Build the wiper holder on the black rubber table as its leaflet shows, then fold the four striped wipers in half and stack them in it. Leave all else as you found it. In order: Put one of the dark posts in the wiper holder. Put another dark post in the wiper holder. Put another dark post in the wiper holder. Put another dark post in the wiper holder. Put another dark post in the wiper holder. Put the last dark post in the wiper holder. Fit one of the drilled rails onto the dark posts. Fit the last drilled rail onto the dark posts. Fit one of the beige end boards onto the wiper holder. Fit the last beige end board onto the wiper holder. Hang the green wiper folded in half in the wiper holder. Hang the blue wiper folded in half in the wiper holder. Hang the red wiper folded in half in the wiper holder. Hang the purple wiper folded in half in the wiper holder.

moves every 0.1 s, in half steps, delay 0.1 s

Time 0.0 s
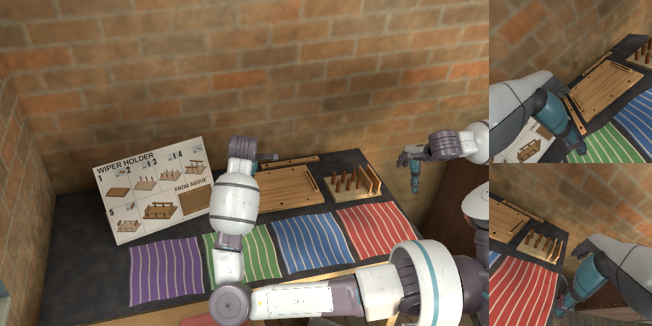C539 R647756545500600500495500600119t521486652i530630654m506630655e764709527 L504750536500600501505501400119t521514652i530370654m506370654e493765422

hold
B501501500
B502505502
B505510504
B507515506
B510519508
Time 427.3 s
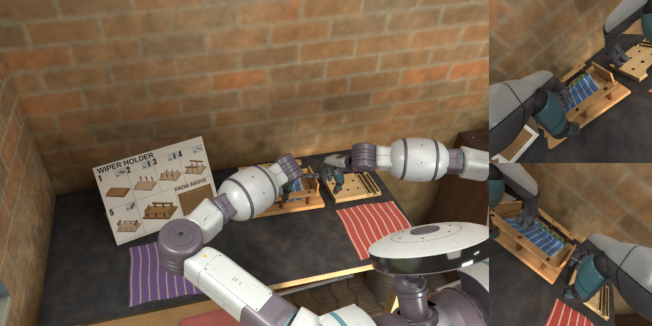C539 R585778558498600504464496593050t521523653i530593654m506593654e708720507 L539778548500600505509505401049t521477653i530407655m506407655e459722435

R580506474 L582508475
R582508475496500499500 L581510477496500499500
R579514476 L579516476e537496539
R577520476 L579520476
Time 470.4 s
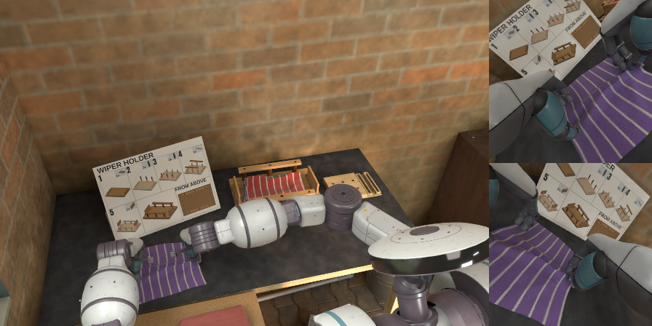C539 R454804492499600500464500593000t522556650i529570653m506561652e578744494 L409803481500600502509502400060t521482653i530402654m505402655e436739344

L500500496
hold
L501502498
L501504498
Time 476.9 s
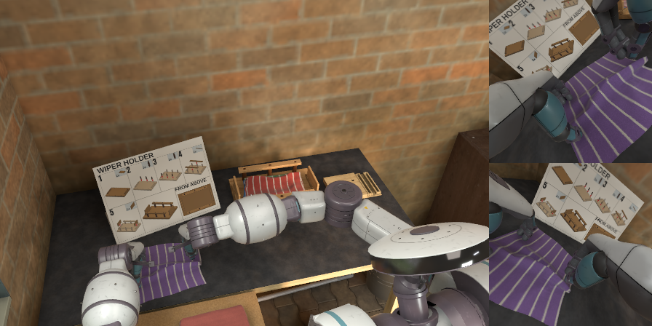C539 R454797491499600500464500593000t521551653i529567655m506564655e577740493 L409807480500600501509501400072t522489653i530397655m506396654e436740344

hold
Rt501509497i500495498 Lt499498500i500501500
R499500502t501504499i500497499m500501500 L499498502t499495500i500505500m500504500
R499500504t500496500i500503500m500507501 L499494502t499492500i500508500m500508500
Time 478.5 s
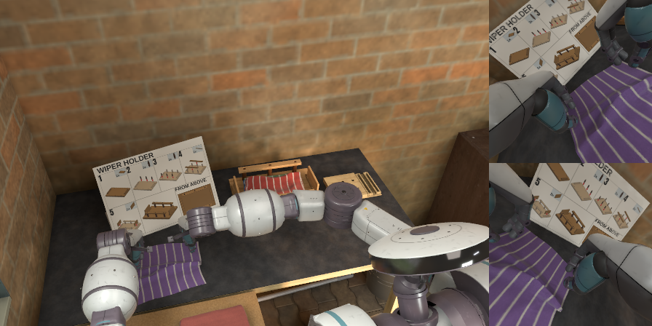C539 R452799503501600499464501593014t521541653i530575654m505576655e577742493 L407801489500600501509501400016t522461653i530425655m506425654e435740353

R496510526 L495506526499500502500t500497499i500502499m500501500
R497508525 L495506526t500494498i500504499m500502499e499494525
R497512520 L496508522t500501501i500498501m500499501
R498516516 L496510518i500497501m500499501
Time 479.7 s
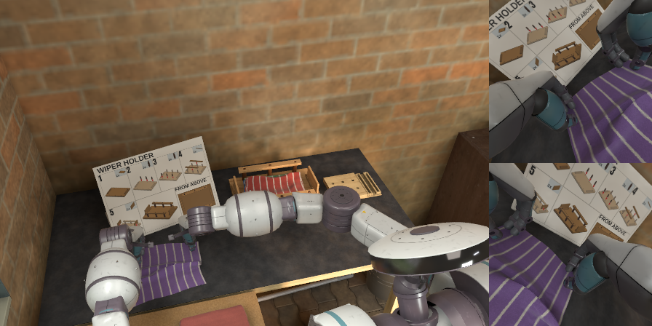C539 R451806510501600499464501593014t521541653i530575654m505576655e577745493 L406806497500600501509501400014t522459653i530425655m506425655e435741362

R500502500
R500504500 L501502498
R500506500 L500506500
R500508500 L500508500
R500508500 L500508500
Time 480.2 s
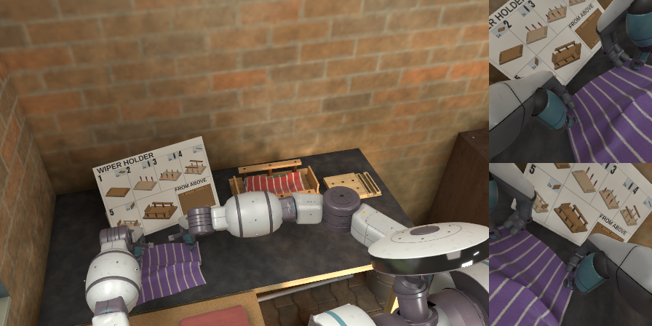C539 R451807510501600499464501593014t521541653i530575654m505576655e577746493 L406807497500600501509501400014t522459653i530425655m506425655e435741362

R500508500 L500508500
R500508500
Lm500499500
Rt500499500 L500508500
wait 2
Rm501499500
Ri500501501
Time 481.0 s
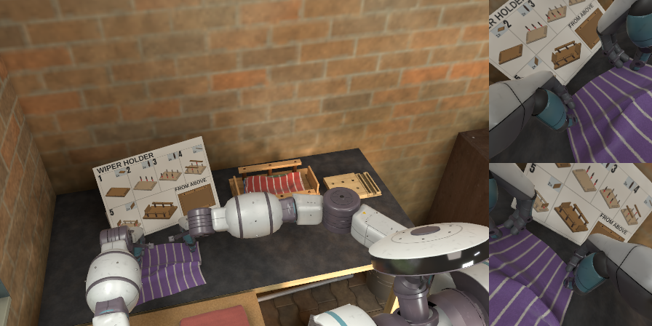C539 R451807510500600499464501593014t521541653i530575654m506575655e577746493 L406807497500600501509501400014t521459653i530425655m506425654e435741362

R499508502 Li500499500
L499508502498500499500
R499508504t500499500
R499508508498500499500i500502500 L499508504
R498510512m499501500 L500508504498500499500
R496508516 L500508506
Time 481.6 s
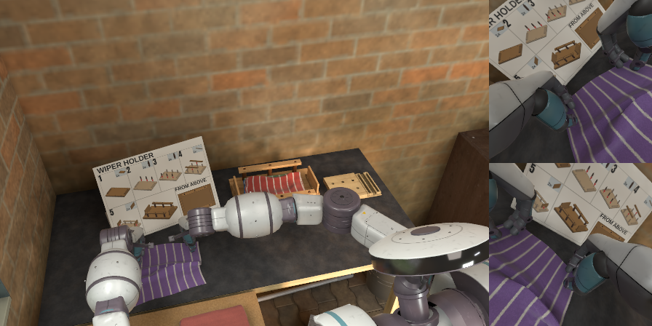C539 R451807510500600499464501593013t521540653i530573654m506574654e577746493 L406807497500600501509501400014t521460653i530425654m506425654e435741362

R496508518t500501500i500505501 L497508507i500499501
R494508521 L496510509t500499500
R493508523t500503499i500505501 L498510510
R493510523m500502500 L498510510
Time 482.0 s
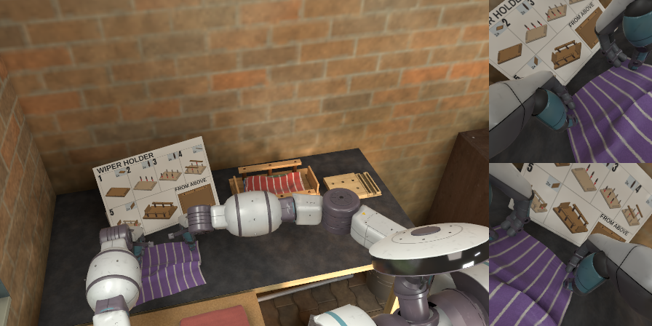C539 R450807512501600498463502593015t521539654i530574654m506574654e576747492 L406807498500600500509500400015t522461654i530427654m506425654e435741364

R493510523i501505502m500502501 L498510512t499496499i500496501
R495508524t500502500 L496508511
R493510523i500504501m500501501 L496508511t500495499
R493510523t500505499i499500500m500499500 L496508511t500496499i501495501m500499500
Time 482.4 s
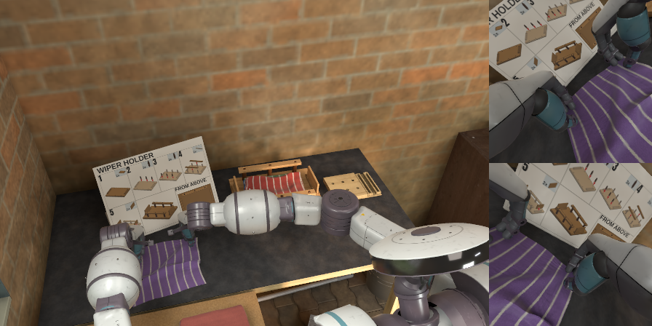C539 R449807516501600498463502593012t521541653i530572654m506574654e575747491 L406807499500600500509500400014t521460653i530427654m506425654e435741365

R493510523t501507498i500499499m500498499 L496510511i501494501
R495510524t501500500i500503501m500502501 L496510511t500499500m499498501
R496508522t500498501i500505502 L498508510i500493502
R495508519i500507502m500504502 L498508510t500499500
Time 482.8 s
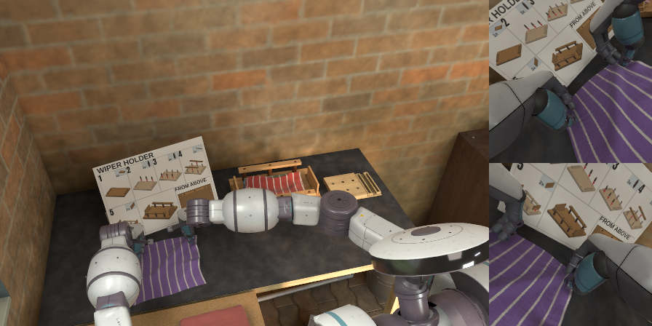C539 R448808520501600498463502593008t522543652i530571653m506573653e574747490 L405807500500600500509500400012t521458653i530426654m506425654e435741366

R496510518t499499500i500506502 L496510509m500498501
R497510514i500506501m500503501 Lt500501500i500494502
Ri500506502 L498510506
Rt499502500
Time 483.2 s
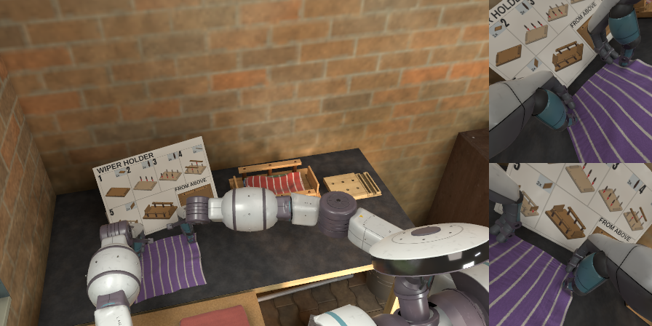C539 R447807522501600498463502593015t522539654i530573654m506574654e573748489 L405807501500600500509500400012t521458653i530426654m505425654e435742367

Rm500503501 Li500493502
Rt499502500i501507502 Lm501498501
Rm500503501 Li500492502
Rt499502499i501508502
R499510508
R498510510498502499500t500502499
R498510512t501500500i500509502
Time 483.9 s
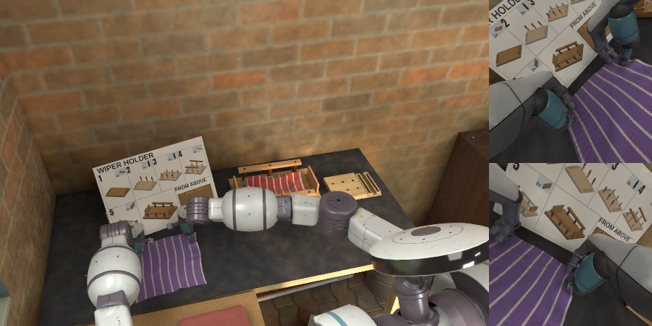C539 R447807522500600499463501593013t521542653i530573654m506576654e573748489 L405807501500600500509500400013t521459653i530426655m506424655e435742367

R498510512 Li500492501m499499500
R497508514498500499500t501499501m500502502
R497508514i500510502 Li500492501
R497510514t500499500 Li500493502
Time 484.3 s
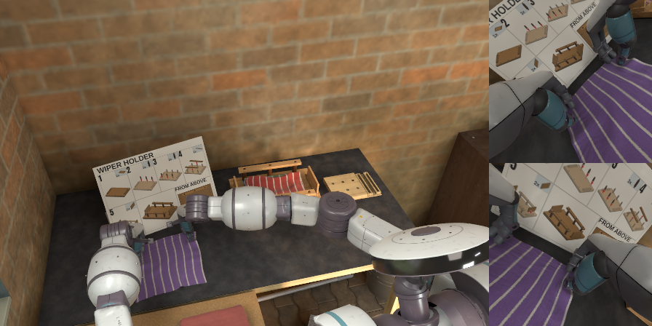C539 R447807524500600497464503593014t521541653i530575655m506576655e573748489 L405807501500600500509500400014t521459653i530424654m506424654e435742367

R498510512
hold
Rm499503501
Li500494502
Rm499504501
Li500495502m501500501
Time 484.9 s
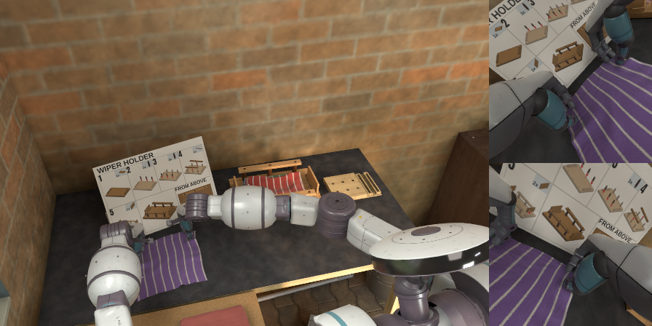C539 R447807525500600497464503593014t521540653i530576655m506575654e572748488 L405807501500600500509500400015t521459653i530424655m505424654e435742367

R499508508t500499500i500509502m500505501 Lt500501500i500493501m501500500
R500506506t500495500i500513501m500509501 L499508504t500505500i500489501m500496500
R500502504t500492500i500517501m500513501 L497504501t500508500i500484501m500491500
R501496503t500490500i499521500m500516500 L498498499t500511500i500480501m500486500
R499490502t500488500i499521499m500517499 L498492499t500512500i500479499m500488500
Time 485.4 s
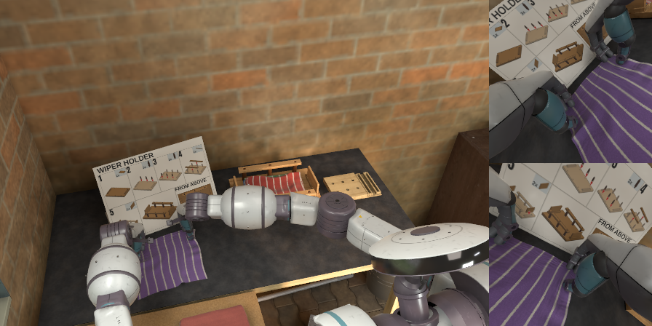C539 R447807525500600497464503593029t521535653i530585655m506584655e572747489 L405807501500600500509500400027t521464653i530416655m506418655e435742367

R500484496t500488500i499516499m500515499 L501486498t500512500i500481498m500490500
R502480488t500489500i500503500m500506500 L502482494t501511500i500493499m500492500
R507480475t500493500i501495500m500499500 L504482484i500503500
R509484465 L507486475i500508501
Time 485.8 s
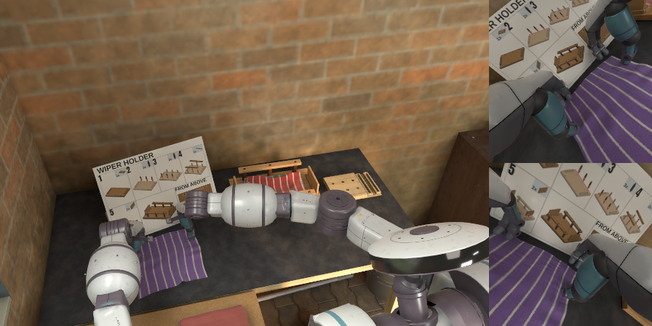C539 R448803523500600497464503593059t521521653i529601655m506599654e574746490 L405803500500600500509500400058t521479653i530398654m506404655e434741365

R510490450 L508492467t500501500i500506500
R514494441e510492512 L510496461
R515498433e513494511 L511498459
R516500435e507496509 L513500460
